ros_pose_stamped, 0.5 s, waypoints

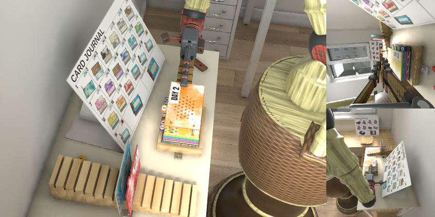R 386 103 926, -30 94 -16, 4 -15 -99, 2. Camera 99 953 1876, 24 -59 -77, -90 -43 5
pose: {position: {x: 0.3858, y: 0.1027, z: 0.9260}, orientation: {x: -0.752, y: -0.114, z: 0.103, w: 0.641}}
gripper: {position: 0.0020}

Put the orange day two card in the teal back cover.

pose: {position: {x: 0.3855, y: 0.1023, z: 0.9098}, orientation: {x: -0.752, y: -0.114, z: 0.103, w: 0.641}}
gripper: {position: 0.0000}
